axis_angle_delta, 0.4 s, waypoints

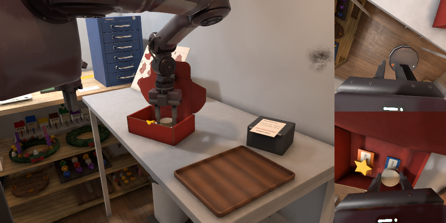R 499 -42 60, 0 0 -100, 33 -94 -1, 48. L 325 268 120, 0 0 -100, 0 -100 0, 25. Base. Camera -201 -569 441, 75 56 -36, 58 -81 -5

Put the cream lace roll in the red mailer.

right position: 0.0 0.0 -2.6; rotation: -0.11 -0.34 -0.93 0.3; gripper: 6.3
left position: 0.0 0.0 0.0; rotation: 0.86 -0.48 -0.15 0.1
base: 0.0 0.0 0.0
